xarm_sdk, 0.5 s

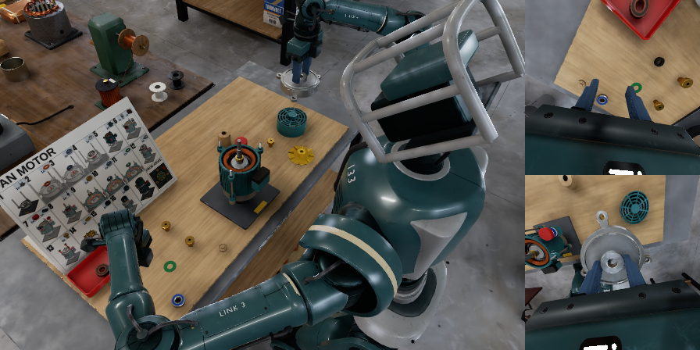R 437 -290 330, 1 0 -100, -1 -100 0, 40. L 468 358 110, 2 0 -100, 38 -93 0, 49. Base. Camera -4 547 979, 36 -54 -76, -81 -58 3
right.set_servo_cartesian([437.0, -289.9, 329.9, 180.0, -0.4, -0.7])
right.set_gripper_position(305)
left.set_servo_cartesian([467.8, 358.3, 109.5, 179.9, -0.9, 22.3])
left.set_gripper_position(377)
base.move(0.0, 0.0, 0.0)

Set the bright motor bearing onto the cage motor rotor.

right.set_servo_cartesian([436.9, -289.5, 330.9, 179.9, -0.5, -0.7])
right.set_gripper_position(0)
left.set_servo_cartesian([381.9, 336.9, 80.4, 179.9, -0.3, 21.6])
base.move(-0.1, 0.1, 0.0)
